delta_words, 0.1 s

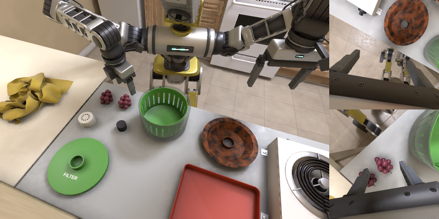R -134 456 460, 9 99 9, 70 0 -71, 71. L 315 336 360, 0 100 0, -100 0 6, 110. Base. Camera 1415, 2 79 61, 100 -2 0

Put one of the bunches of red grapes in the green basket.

R left 3 down 5 near 1 cw 10 open 5 L right 0
